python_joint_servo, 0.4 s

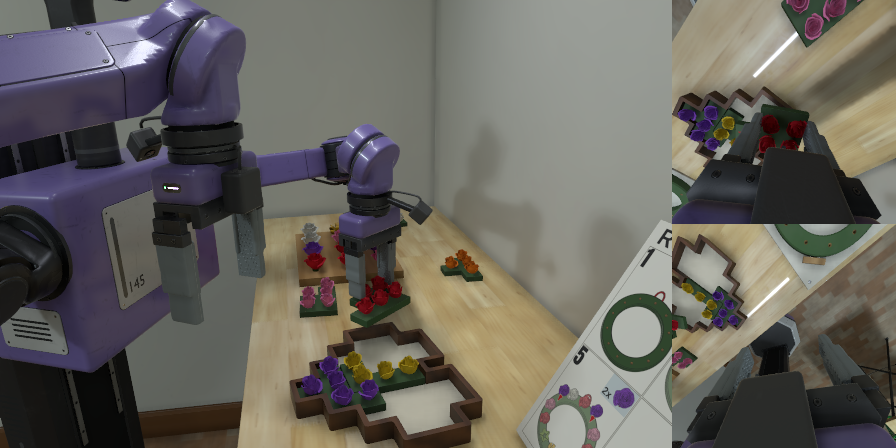R joints 154 57 58 119 -9 -120 102, 369 -216 1009, 0 0 -100, -10 -99 0, 94. L joints 91 44 101 115 -40 -126 -93, 430 126 864, 0 1 -100, 47 88 0, 60. Torso joints 586. Base. Camera 617 -607 1208, -30 90 -30, 95 30 -5
right.servo_j([2.696, 0.987, 1.019, 2.075, -0.160, -2.092, 1.780])
right.gripper.move(0.094)
left.servo_j([1.581, 0.770, 1.767, 2.006, -0.704, -2.192, -1.616])
left.gripper.move(0.060)
torso.move(0.586)
base.move(0.000, 0.000, 0.000)

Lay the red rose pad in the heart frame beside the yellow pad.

right.servo_j([2.686, 0.994, 1.023, 2.084, -0.172, -2.086, 1.781])
left.servo_j([1.477, 0.667, 1.856, 1.952, -0.730, -2.276, -2.013])
left.gripper.move(0.055)
torso.move(0.589)
